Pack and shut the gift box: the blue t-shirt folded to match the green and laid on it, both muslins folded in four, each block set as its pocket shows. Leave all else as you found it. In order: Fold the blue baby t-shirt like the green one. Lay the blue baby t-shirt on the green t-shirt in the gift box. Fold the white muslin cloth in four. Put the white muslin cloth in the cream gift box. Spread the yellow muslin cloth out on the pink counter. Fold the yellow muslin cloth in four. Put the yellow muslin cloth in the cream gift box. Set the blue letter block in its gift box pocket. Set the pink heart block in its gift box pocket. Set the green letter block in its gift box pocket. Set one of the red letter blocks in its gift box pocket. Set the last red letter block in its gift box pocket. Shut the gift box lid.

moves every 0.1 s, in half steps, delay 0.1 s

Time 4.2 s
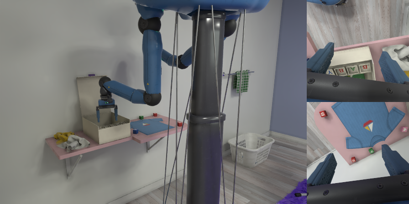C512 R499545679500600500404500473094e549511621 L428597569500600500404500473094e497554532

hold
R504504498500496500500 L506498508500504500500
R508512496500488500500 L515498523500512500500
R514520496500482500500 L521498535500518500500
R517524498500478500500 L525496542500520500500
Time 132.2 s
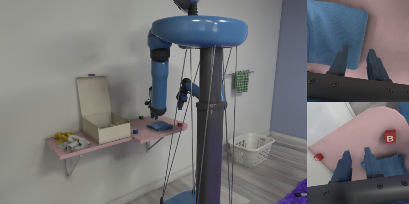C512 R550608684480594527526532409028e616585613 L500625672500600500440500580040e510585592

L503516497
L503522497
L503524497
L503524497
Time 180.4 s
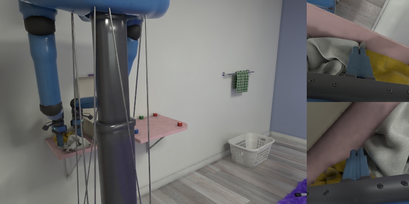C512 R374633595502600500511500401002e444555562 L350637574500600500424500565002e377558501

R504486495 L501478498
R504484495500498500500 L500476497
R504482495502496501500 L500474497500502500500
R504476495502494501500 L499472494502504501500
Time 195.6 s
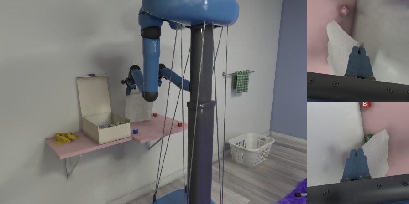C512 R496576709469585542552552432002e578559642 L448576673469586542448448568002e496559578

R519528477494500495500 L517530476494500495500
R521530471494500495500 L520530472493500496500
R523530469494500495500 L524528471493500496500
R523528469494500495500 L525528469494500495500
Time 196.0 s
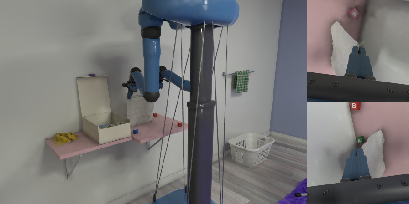C512 R500582704472588537554547430002e582559639 L452583668472588537447453571002e498559573

R525528469494500495500 L524528468494500495500
R524530471494500495500 L523528469494500495500
R521530471494500495500 L523530472494500495500
R521530471495502496500 L523530472495500496500
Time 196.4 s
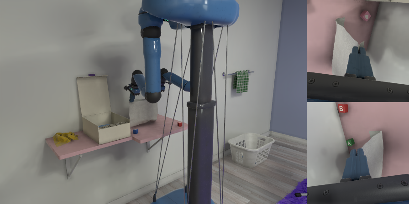C512 R505589698475591533555542428002e587559636 L457589661475591533445459573002e500559568

R521530471494500498500 L521530471495500496500
R523532469493500496500 L521532471494500495500
R524532471494500495500 L523534469493500496500
R524534471494500495500 L524534468493500496500
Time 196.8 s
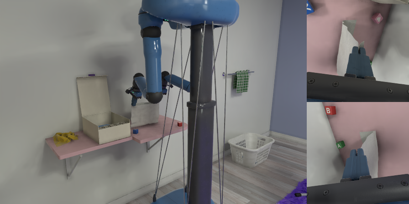C512 R509595692478593529556537426002e592559633 L461595656478593529444464574002e502558562

R524534468494500495500 L524534468494500495500
R524534468494500495500 L524534471494500495500
R523532469494500495500 L524532471494500495500
R523530472494500495500 L521530471495500496500
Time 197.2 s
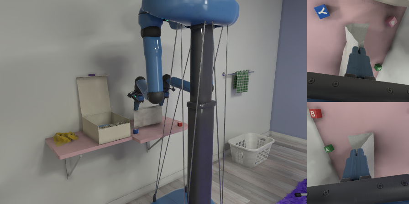C512 R514602686481595525557531424002e597558631 L466602649481595525443469576002e504558557

R522530474495500496500 L520530472495500496500
R519528474495500496500 L520528475495500496500
R517524476495500496500 L519524477495500496500
R514520480497500497500 L515520481497500497500
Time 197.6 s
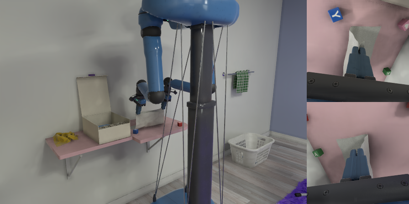C512 R518608680484597521558526423002e601557630 L470608644484596521442474577002e505557552

R513518485497500497500 L513516485497500497500
L507510488
R504504495
L501502498
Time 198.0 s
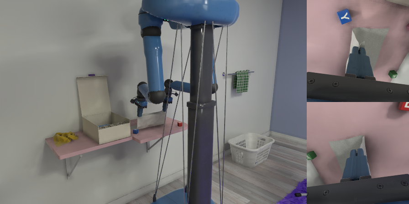C512 R520611678485597519559524423002e602557629 L472611641486597519441476577002e505556551

hold
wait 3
R501502496 L503504497
hold
hold
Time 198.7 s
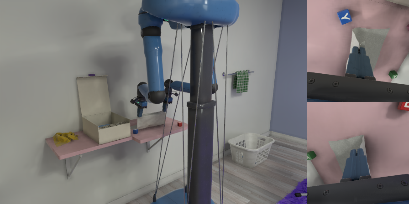C512 R520611678486597519559524423002e602557629 L472611641486597520441476577002e505556551

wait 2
R501502498 L501502498
R497504503498500499500 L497504503498500499500
R491506508497498497500 L492506506497498497500
R486508514495498496500 L488506508495498496500
R485508516495498496500 L487508513495498496500
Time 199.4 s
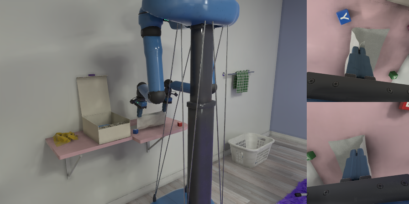C512 R519612679487598517560522423002e598558630 L471612642487598518440478577002e505557554

R482508516495498496500 L486510514494498498500
R480508518495498493500 L486510514493498496500
R482510519495498493500 L486510511494498495500
R483510517494498495500 L484512513494498495500
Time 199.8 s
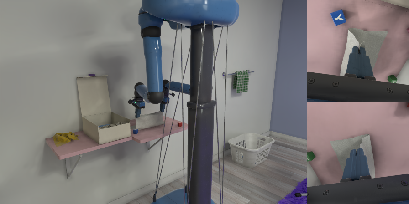C512 R514614684490599513561516423002e590559634 L467614646490599513439483577002e503558562

R482510516494498495500 L484512513494498495500
R482512516494498495500 L486512514492498494500
R483514517492500494500 L486514514492498494500
R483516517492500494500 L486518514492498494500
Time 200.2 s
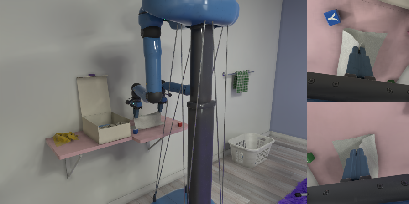C512 R510616688494599508563510423002e582559639 L463617649494600508437490577002e500559570

R485518516491498492500 L484520513491500492500
R485522516489498491500 L484522513488500493500
R485524516489500491500 L484524513488498493500
R485524516489500491500 L486526514489498491500
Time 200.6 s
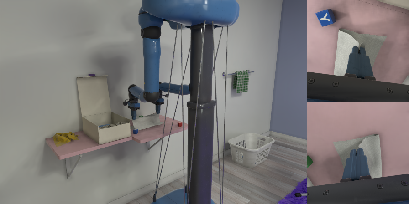C512 R506621692500600500564500423002e573558645 L460621653500600500436500577002e495559579

R486526514489498494500 L487526513489500491500
R486526514489498494500 L487524510488500493500
R488524511491500492500 L490524510489500494500
R490522510491500492500 L490524510492500494500
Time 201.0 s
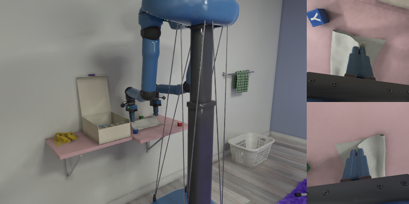C512 R503626695506599492564490424002e564556652 L457627656507599491436511576002e490557589

R491524508492500494500 L491522508494500495500
R492524506492500494500 L492520506495498496500
R493522505494500495500 L493522505497498497500
R493520505494500495500 L493522505497500497500
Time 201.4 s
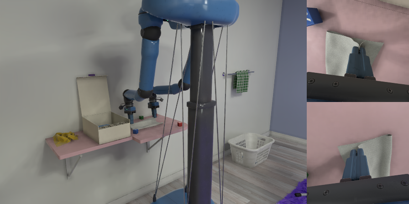C512 R500632698511598485563481425002e557553658 L454632658511599487436517575002e486555595

R493520505494500495500 L495520503497500497500
R496518505494500495500 L496518502497500497500
R499516502495500496500 L496514502
R500510500497500497500 L496510502498500499500
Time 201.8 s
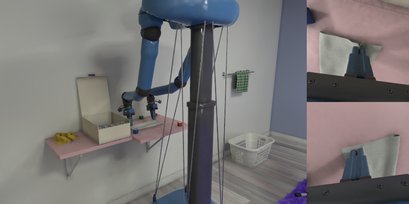C512 R499636699515597480563475426002e550549664 L453636659513598484437520575002e484554600

R501504498 L500506500
L503502497
hold
hold
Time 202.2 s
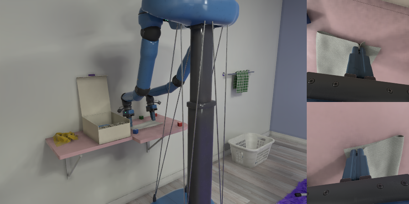C512 R498637699516597479562474426002e549548665 L452637660513598484437521574002e483553601

R504500498502500501510 L501500498502500501510
R503500500503500503508 L500500500503500503508
R500500500505500504500 L500502500503500503500
R500498500506500505511 L501502498505500504512
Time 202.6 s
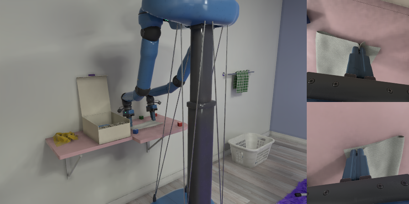C512 R498637700514597481563476426002e550549664 L452637660512598485436519575009e483554600

R500500500508500506500 L500500500506500505500
R500500500508500506508 L500500500506500505508
R500500500508500506500 L499500502506500505500
R500500500511500506504 L499502502506500505513
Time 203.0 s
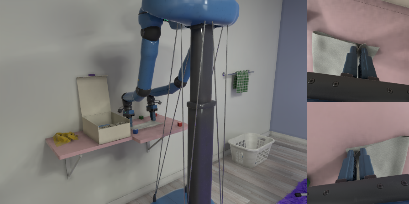C512 R498637700510599486563483425018e554551661 L452637661509599489436514575012e485555597

R499502502511500506500 L499502502506500505500
R499502502508500506505 L499500502505500504504
R499500502506500505500 L499500502505500504500
R499500502506500505503 L499500504505500504503
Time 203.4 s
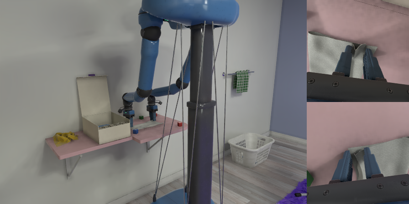C512 R497638701506600493564491424027e556552658 L451638662506600493435509576027e486555596

R500500503505500504500 L500500503505500504500
R499500504505500504500 L497500503505500504500
R496500505 L497502503
R496500505503500503500 L495500506503500503500
